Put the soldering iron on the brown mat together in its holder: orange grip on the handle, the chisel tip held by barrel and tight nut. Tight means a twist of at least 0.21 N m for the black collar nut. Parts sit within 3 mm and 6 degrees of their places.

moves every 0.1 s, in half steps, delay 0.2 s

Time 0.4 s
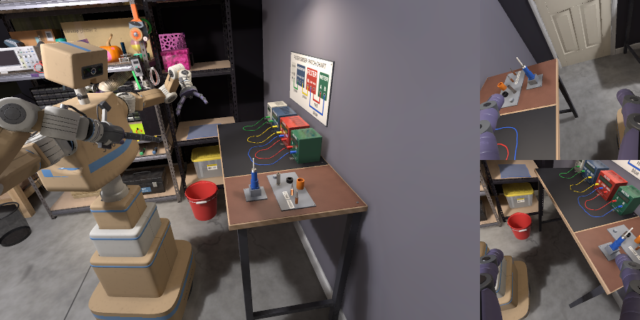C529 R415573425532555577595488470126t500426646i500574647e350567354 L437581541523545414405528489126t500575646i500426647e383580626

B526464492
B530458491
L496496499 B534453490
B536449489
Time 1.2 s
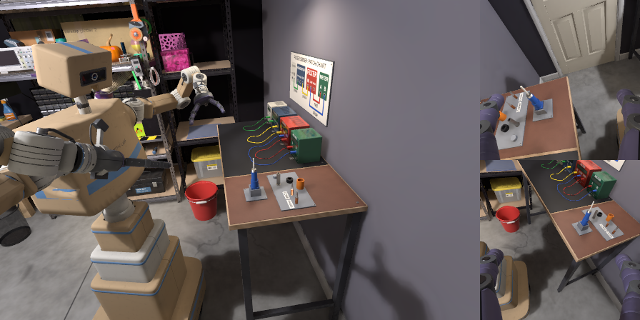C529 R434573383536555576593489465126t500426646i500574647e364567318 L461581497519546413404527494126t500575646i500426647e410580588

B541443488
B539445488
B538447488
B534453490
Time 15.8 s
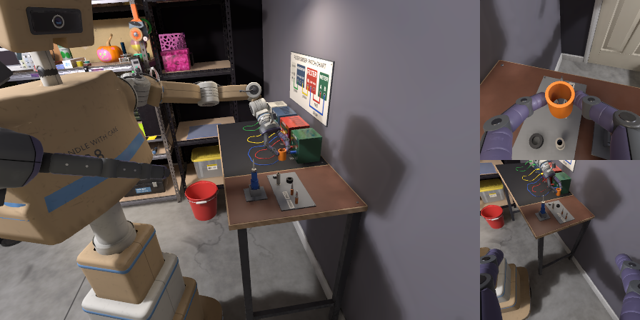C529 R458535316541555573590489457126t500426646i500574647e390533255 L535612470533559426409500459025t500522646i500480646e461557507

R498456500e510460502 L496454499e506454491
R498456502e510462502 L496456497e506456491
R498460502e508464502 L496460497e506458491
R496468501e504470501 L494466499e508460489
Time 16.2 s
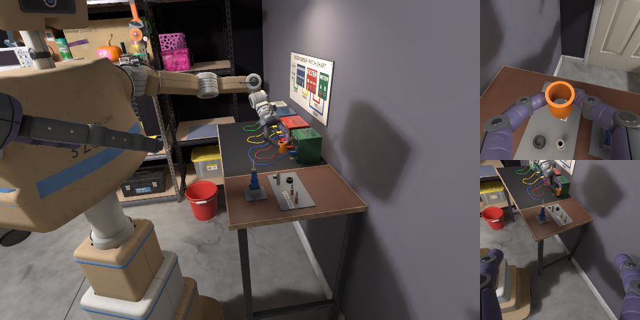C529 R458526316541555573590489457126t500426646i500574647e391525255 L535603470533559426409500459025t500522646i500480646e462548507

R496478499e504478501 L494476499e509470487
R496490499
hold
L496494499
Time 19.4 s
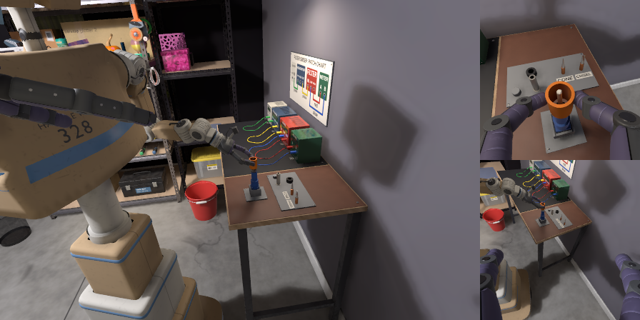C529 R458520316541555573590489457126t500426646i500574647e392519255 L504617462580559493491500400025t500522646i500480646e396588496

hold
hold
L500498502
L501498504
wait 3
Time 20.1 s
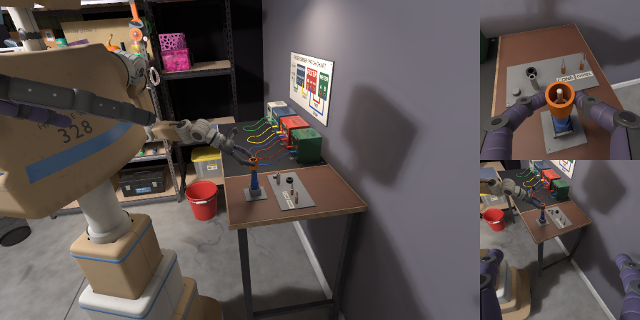C529 R458520316541555573590489457126t500426646i500574647e392519255 L505618463581559493491500400025t500522646i500480646e396588496

L498500500
L498504500
L498510500
L498514502
L498518502
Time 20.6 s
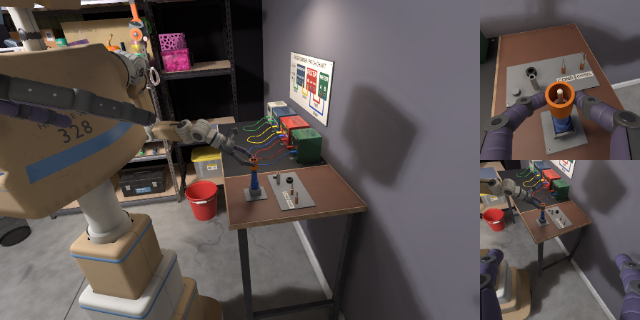C529 R458520316541555573590489457126t500426646i500574647e392519255 L505618463581559493491500400025t500522646i500480646e396588495

L498522502
L498532502
L498538502
L500538502
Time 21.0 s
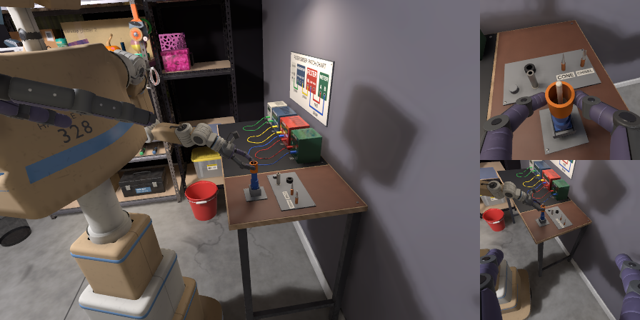C529 R458520316541555573590489457126t500426646i500574647e392519255 L505622462581559493491500400025t500522646i500480646e395588494

L500532502t500490497i500515495
L498518502t500497499i500505499
L498508502t500501500i500499500
Lt500503500i500497500
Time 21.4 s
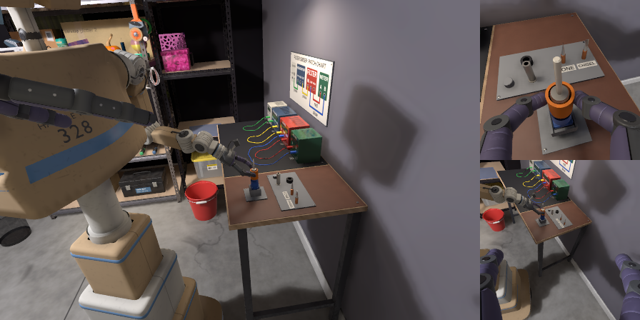C529 R458520316541555573590489457126t500426646i500574647e392519255 L505631462580559493491500400025t500522646i500480646e395589492

Lt500505500i500495500
Lt500509500i500491500
Lt500507500
Lt500504500i500495500
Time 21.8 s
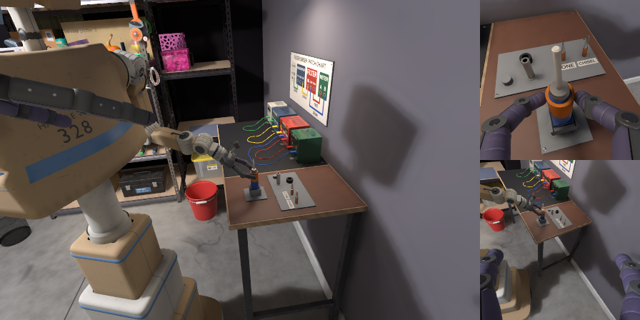C529 R458520316541555573590489457126t500426646i500574647e392519255 L505632462581559493491500400032t500525646i500476647e395589491

L500496502
L508490502
L518484502
L527476499e531502506
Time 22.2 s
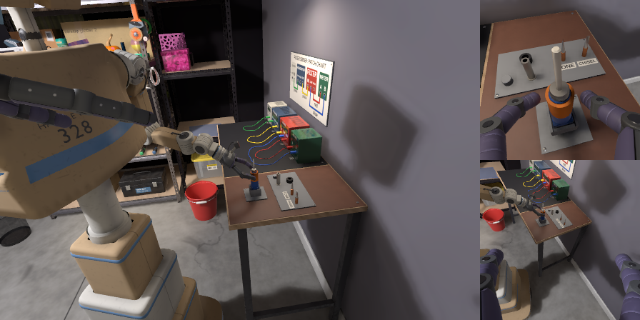C529 R458520316541555573590489457126t500426646i500574647e392519255 L505632462581559493491500400046t500532646i500469647e395589491

L535470497
L553460490
L567454481t500495500i500505500
L569460471499500504500
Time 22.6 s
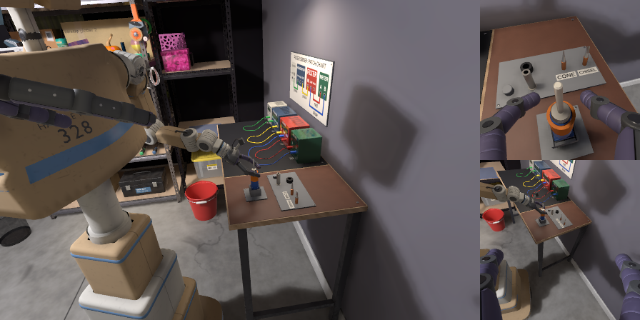C529 R458520316541555573590489457126t500426646i500574647e392519255 L510628462581559493491500400046t500532646i500469647e400590492

L565474462500498508500t500495500i500505500
L556494456500494508500t500498500i500502500
L542516451500490508500t500496499i500506498e566496454
L533544449501486506500t500497500i500503500e558494453
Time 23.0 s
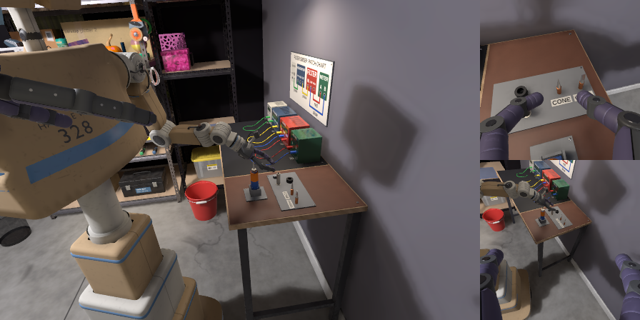C529 R458520316541555573590489457126t500426646i500574647e392519255 L525620456579561493492500400037t500527646i500473647e416591486

L528568451501482504500t500496499i500507498e553494441
L522584460500482500500t500501501i500499501
L520586469499482496500t500496499i500506499
L515570485499484496500t500501501i500498501
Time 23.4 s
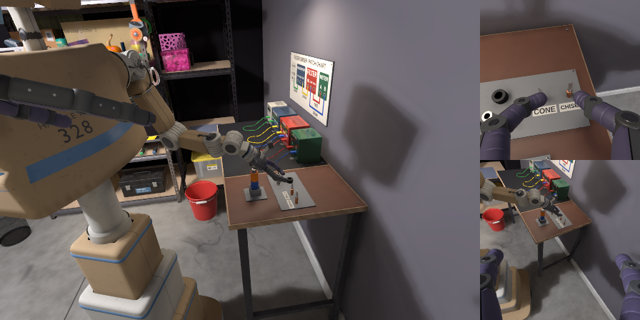C529 R458520316542555573590489457126t500426646i500574647e392519255 L534629446576565501501500400029t500523645i500478646e428591475

L511552494501490496500
L504526499500496498500
L500508502
hold
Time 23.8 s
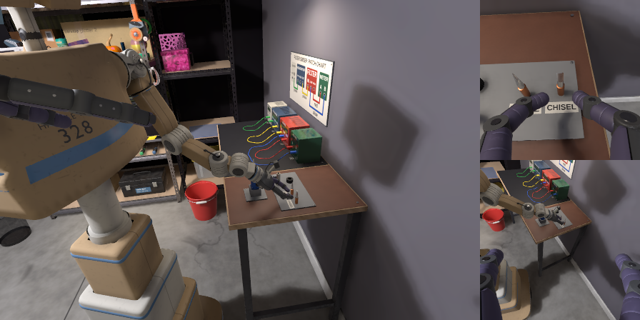C529 R458520316541555573590489457126t500426646i500574647e392519255 L538645441577563509512500401027t500523646i500479646e434589463

hold
hold
hold
L510508502
L522518504
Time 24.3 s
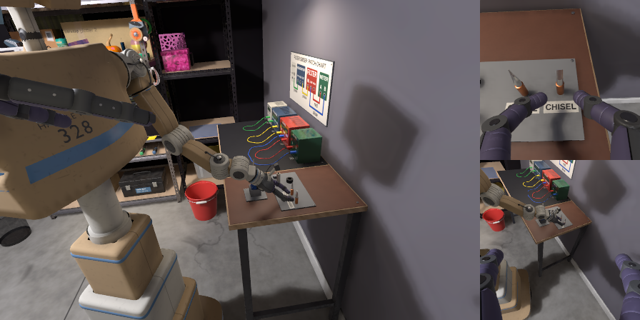C529 R458520316541555573590489457126t500426646i500574647e392519255 L538646441577563510512500401029t500524646i500478646e435589462

L525520505
L521516506t500494500i500504500
L518512504
L512508502t500494499i500504500
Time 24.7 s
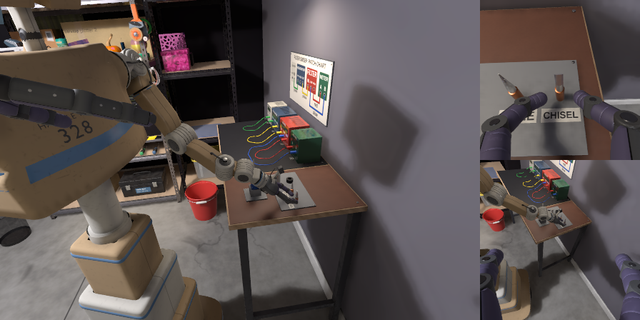C529 R458520316541555573590489457126t500426646i500574647e392519255 L543650442577563510513500401029t500523646i500478646e439587459

L505502503t500494500i500504500
Lt500495500i500504500
L497498504t500495500i500504500
Lt500495500i500504500
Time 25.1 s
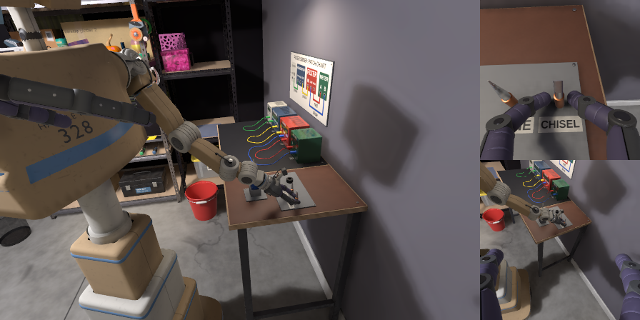C529 R458520316541555573590489457126t500426646i500574647e392519255 L545652442577563510513500401016t500515646i500482646e443584456

Lt500495500i500504500
Lt500500499i500505500
Lt500497498i500504498
L497494504t500491496i500511495
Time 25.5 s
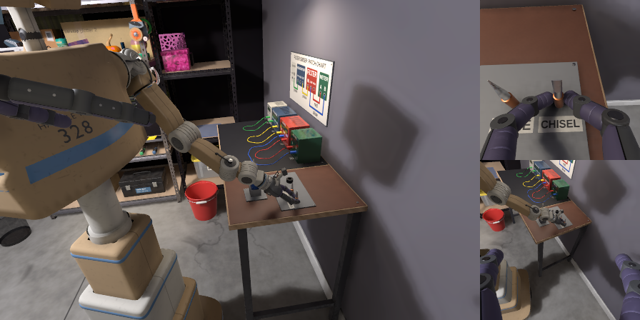C529 R458520316541555573590489457126t500426646i500574647e392519255 L545652442577563509512500401009t500511647i500486647e443584456

L498478502t500486494i500517492
L497462504t500486494i500518492
L495458505
L488458508500498500500e487510524
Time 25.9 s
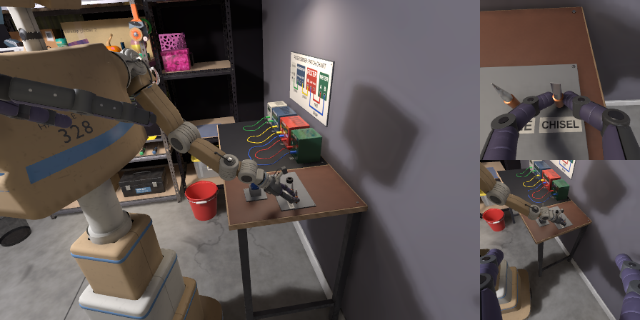C529 R458520316541555573590489457126t500426646i500574647e392519255 L545649442577563509512500401006t500510645i500487646e442585457

L473446513500496498500t500488495e475516536
L457432522
L447418530500498500500
L442412535500498500500
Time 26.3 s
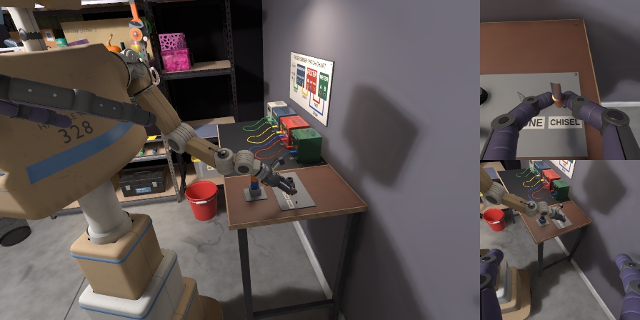C529 R458520316541555573590489457126t500426646i500574647e392519255 L541639444577563511514500401006t500510646i500487646e438588463

L437412538
L435414542500502500500e470498567
L430420545500506500500e470492578
L424430546500510500500e466486579
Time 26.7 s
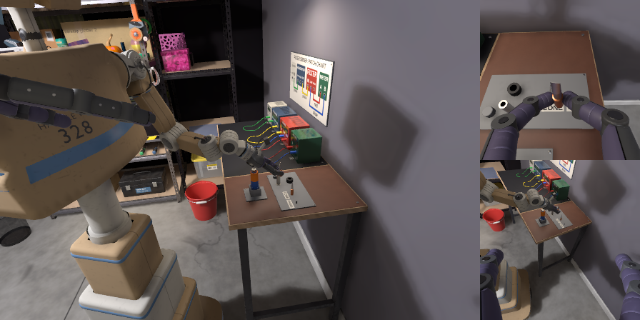C529 R458520316541554573590489457126t500426646i500574647e392519255 L529621451577563511514499401006t500510646i500487646e428591475

L418446545500510500500
L418464541502508500500
L439484531
L461498521500502500500
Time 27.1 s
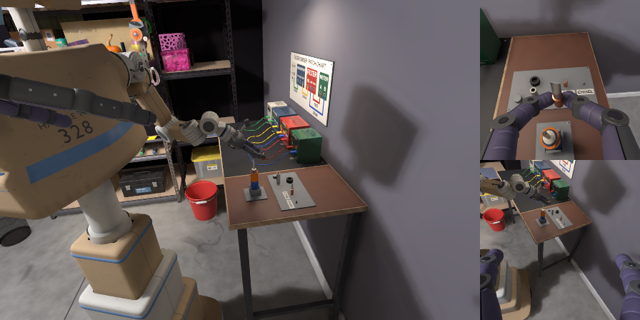C529 R458520316541554573590489458126t500426646i500574647e392519255 L514609458577563506508499400006t500510646i500487646e419588492

L482504511
hold
hold
hold
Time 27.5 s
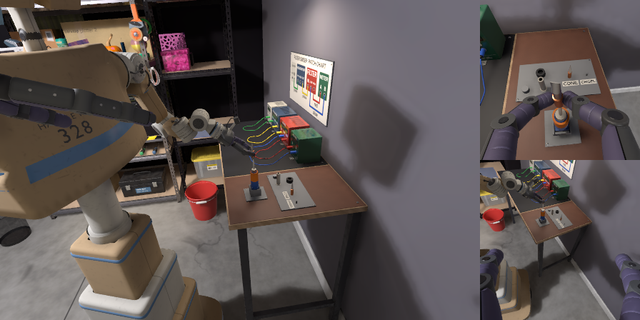C529 R458520316541555573590489457126t500426646i500574647e392519255 L505608462578563504505499400006t500510646i500487646e413586500

L502500502503498505500
L502504500504500509500
L502510498e509504484
L500518500502500502500e480512480
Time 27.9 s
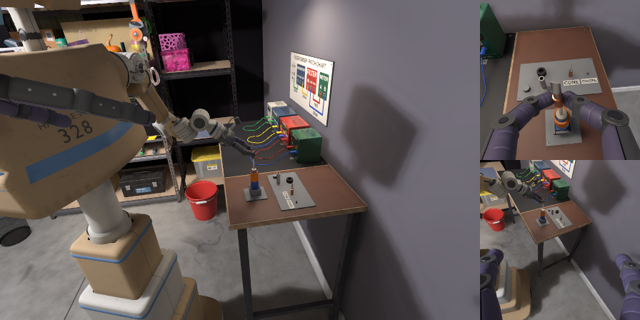C529 R458520316541555573590489457126t500426646i500574647e392519255 L505608462576565505506501400006t500510646i500487646e414586499

L496524501e465514481
L495528503t500491496i500514494
L498520502t500497499i500505498
L498510502t500501500i500499500
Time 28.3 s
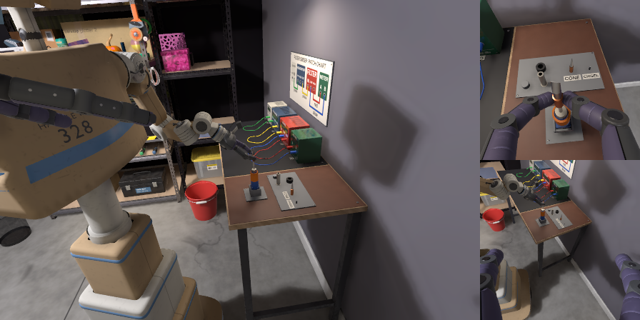C529 R458520316541555573590489457126t500426646i500574647e392519255 L505613462575566506506502400006t500510646i500487646e412588496

Lt500503500i500497500
Lt500505500i500495500
Lt500513500i500489500
Lt500511500i500493500
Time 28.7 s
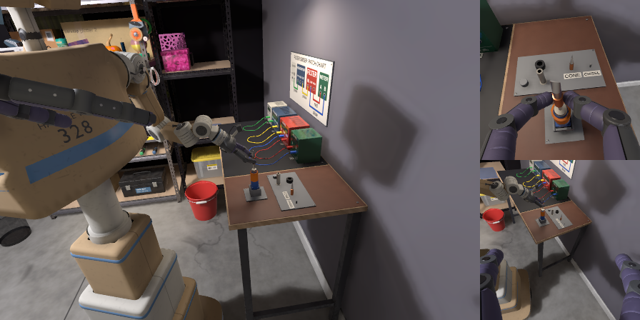C529 R458520316541555573590489457126t500426646i500574647e392519255 L505615462575566506506502400011t500512646i500484646e409589495

Lt500507500
L498498502t500504500i500498500
L487502505499504496500i500498500
L473506511500508492500
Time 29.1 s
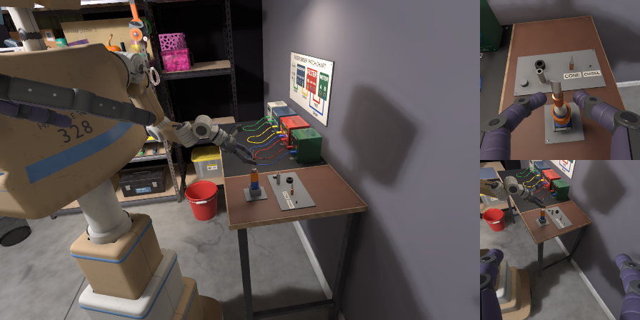C529 R458520316541555573590489457126t500426646i500574647e392519255 L505615462575566506506502400030t500523646i500477646e409589495

L465512520500510490500
L469520531500512488500
L480530547498514487500
L494540562496518489500
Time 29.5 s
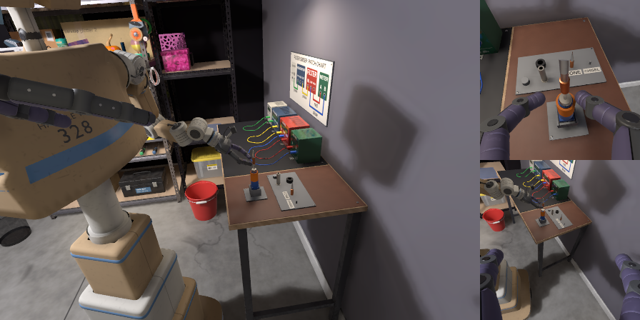C529 R458520316541555573590489457126t500426646i500574647e392519255 L500617465579562502500502400034t500526646i500475646e401586500

L517550569496522491500
L536556566497526493500e538450555
L556558556498532491500
L569558540496534491500
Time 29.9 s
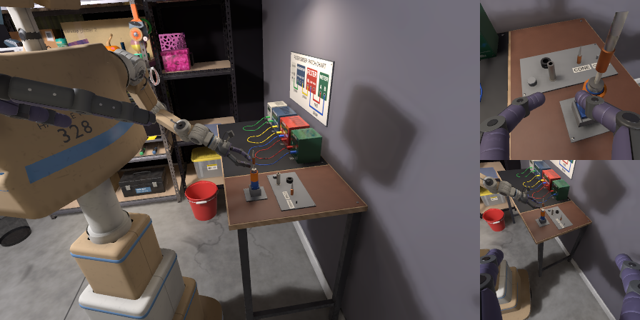C529 R458520316541555573590489457126t500426646i500574647e392519255 L502627477583555489487501401034t500526646i500475646e397574515

L576558519495532493500
L577552501495528493500
L563538490497518495500
L544526486498510498500
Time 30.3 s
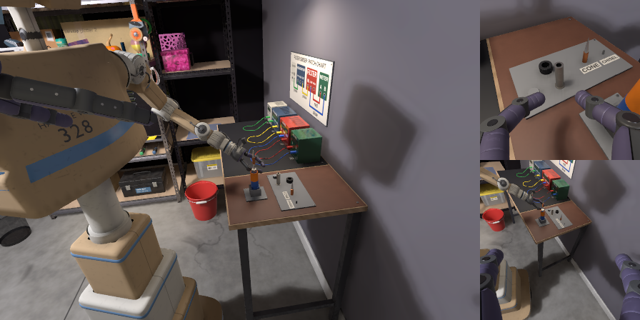C529 R458520316541555573590489457126t500426646i500574647e392519255 L516640483581550469464500407034t500526646i500475646e411573516

L520512490
hold
L498498500
hold
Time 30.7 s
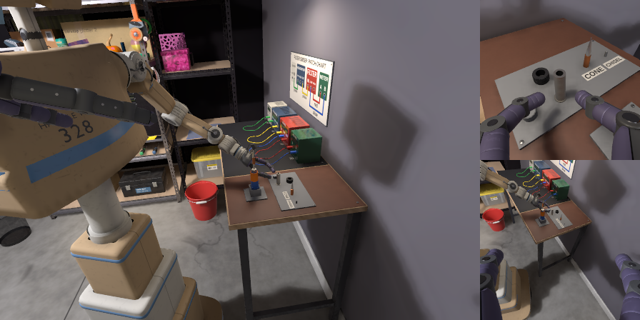C529 R458520316541555573590489457126t500426646i500574647e392519255 L525645481579548463458499409034t500526646i500475646e423577509

L502500500
L511504496
L520510490502500500500
L525512487
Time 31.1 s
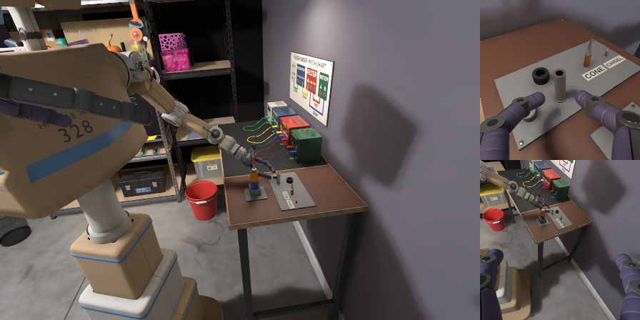C529 R458520316541555573590489457126t500426646i500574647e392519255 L525645481579548463458499409034t500526646i500475646e423577509

L523512486t500495500i500505500
L518510491
L513506495t500495500
Lt500495500i500505500
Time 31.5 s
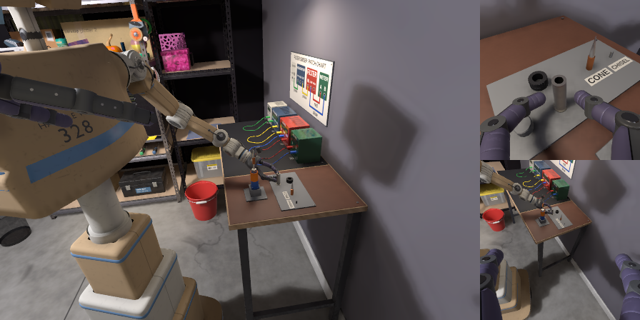C529 R458520316541555573590489457126t500426646i500574647e392519255 L531648478579549463458500409030t500523646i500477646e429579504

Lt500495500i500505500
L498498500t500495500i500505500
Lt500495500i500505500
Lt500495500i500505500
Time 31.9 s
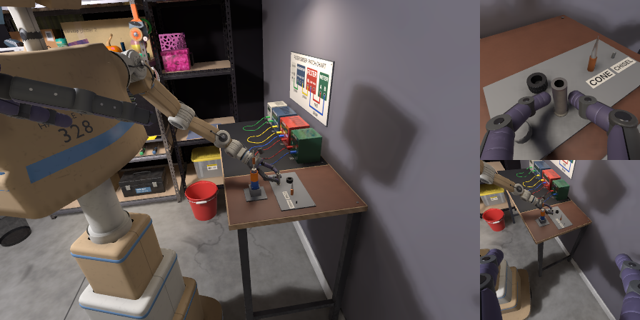C529 R458520316541555573590489457126t500426646i500574647e392519255 L532649478579549463458500409018t500517646i500483646e432579502

Lt500499500i500501500
Lt500495497i500509496
L498494502t500490495i500516493
L498480502t500487494i500519491
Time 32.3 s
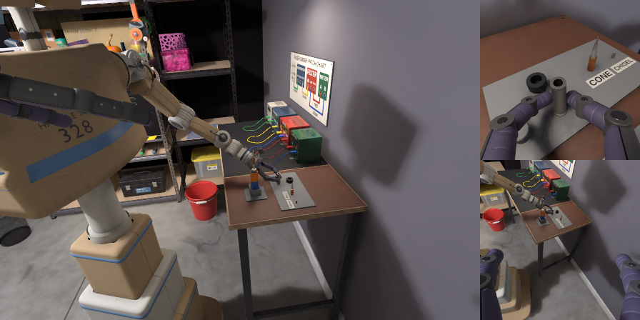C529 R458520316541555573590489457126t500426646i500574647e392519255 L532649478579549463458500409014t500515647i500484647e432579501

L498462502i500518492
L497444504500494500500
L496432509500488500500i500517493
L494414511500482500500e465478544
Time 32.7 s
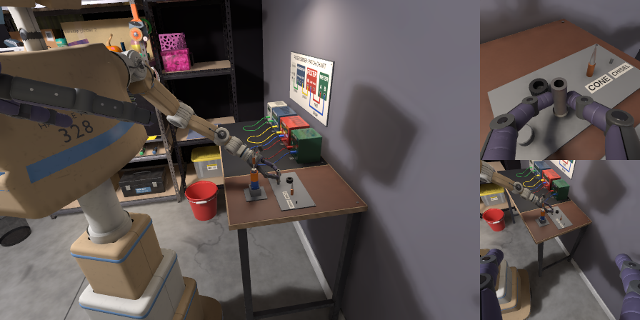C529 R458520316541555573590489457126t500426646i500574647e392519255 L532644478579549464459500409011t500514646i500486646e430578504

L490396508500476500500e464474546
L481388502498472498500e464476540
L475388495499472496500e468480528
L465390483499474496500
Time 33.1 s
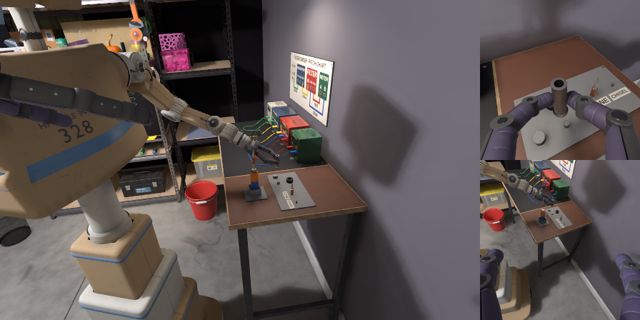C529 R458520316541555573590489457126t500426646i500574647e392519255 L531625480584549477473500404011t500514646i500486646e422574513

L454398473498478498500
L443414460498486498500
L434430450500494498500
L427452447500502500500
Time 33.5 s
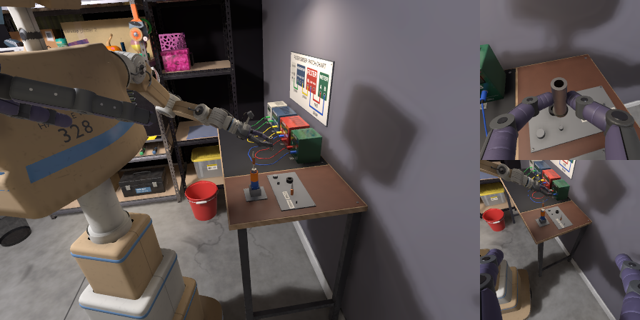C529 R458520316541555573590489457126t500426646i500574647e392519255 L524606477587548490489500401011t500514646i500487646e415570518

L427472447500508500500e471510494
L445492458500510500500e473510493
L464504475500510502500e479510492
L482506488e489506496
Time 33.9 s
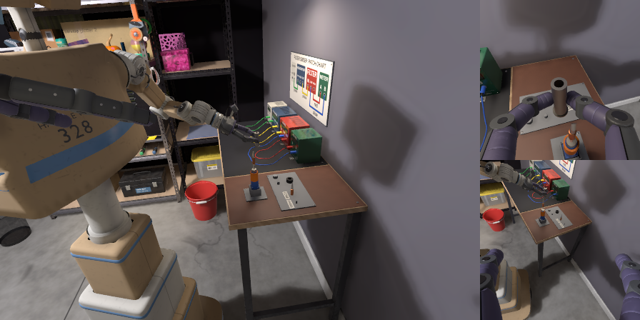C529 R458520316541555573590489457126t500426646i500574647e392519255 L508595465587548490488500401011t500514646i500487646e408571518

L495502497500502500500e498502498
L498498500e502498498
hold
hold
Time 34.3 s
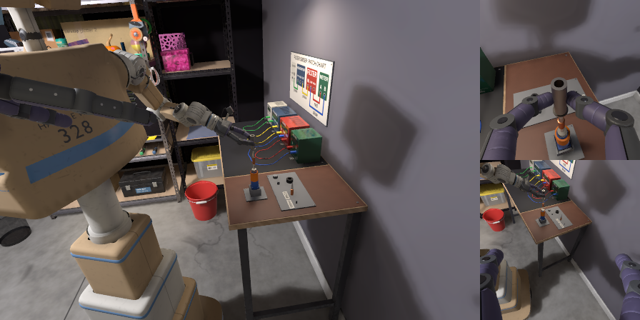C529 R458520316541555573590489457126t500426646i500574647e392519256 L505596463586549487485500401011t500514646i500487646e405573517

hold
hold
hold
L498500502
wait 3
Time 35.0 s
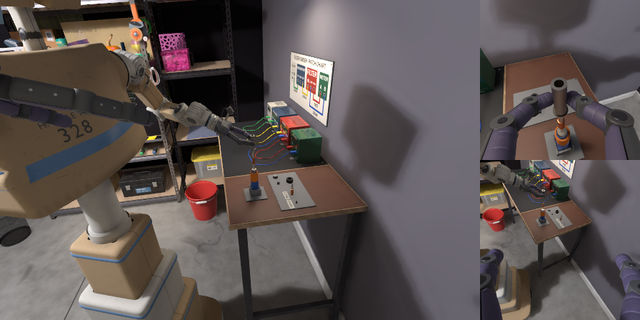C529 R458520316541555573590489457126t500426646i500574647e392519255 L505596463586549487485500401011t500514646i500487646e405572517

L500500502
L500504502
L500510502
L498518502
L498528502
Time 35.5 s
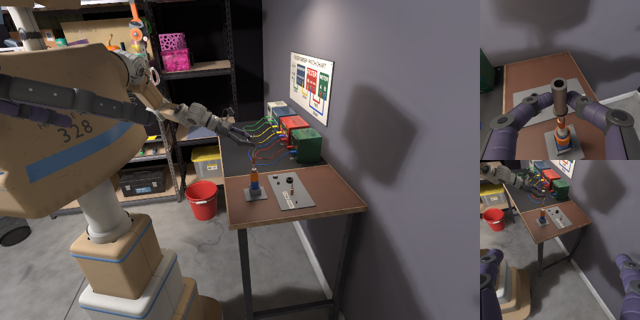C529 R458520316541555573590489457126t500426646i500574647e392519255 L505597463586549487485500401011t500514646i500487646e405573517

L498536500
L498536500
L496534501
L495530503
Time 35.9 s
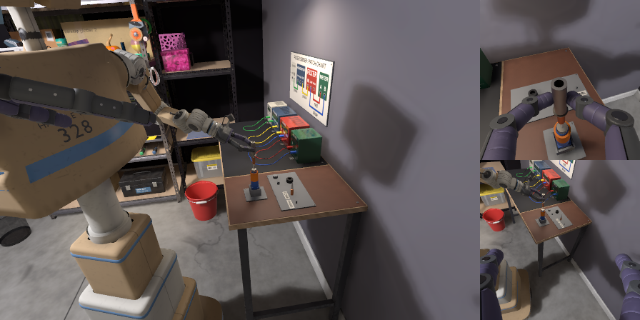C529 R458520316541555573590489457126t500426646i500574647e392519255 L505604463586549487485500401011t500514646i500487646e402576514

L496530501
L496530501
L498532502
L500532502
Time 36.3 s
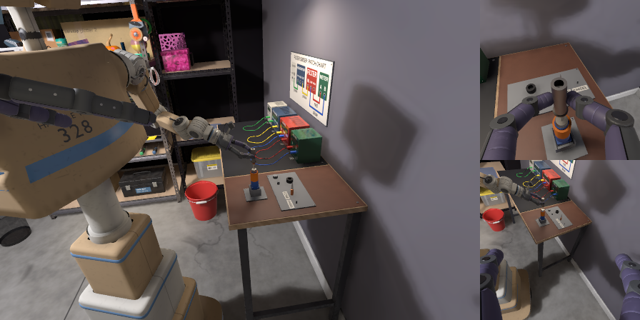C529 R458520316541555573590489457126t500426646i500574647e392519255 L505611463586549487485500401011t500514646i500487646e400578511

L500530500t500490496i500513495
L498520500t500497499i500504499
L498510500t500501500i500499500
L498502502t500503500i500497500
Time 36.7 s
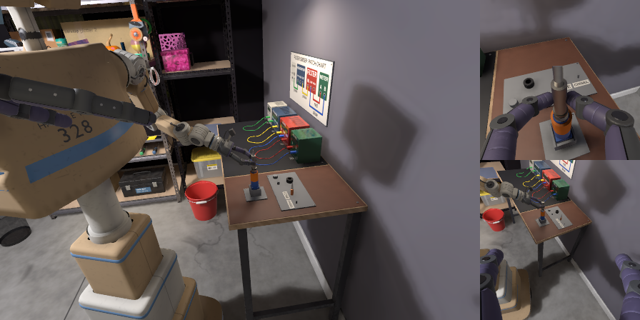C529 R458520316541555573590489457126t500426646i500574647e392519255 L505618463586549487485500401011t500514646i500486646e399580508

Lt500505500i500495500
Lt500511500i500490500
Lt500509500i500492500
hold
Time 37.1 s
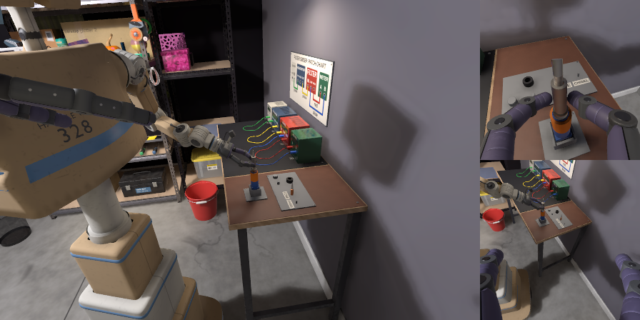C529 R458520316541555573590489457126t500426646i500574647e392519255 L505619462586549487485500401019t500518646i500482646e399581508

L496498501500502502500t500505500i500494500
L485500505500504502500t500507500i500492500
L475504511500508502500
L473508525501510504500e497460546
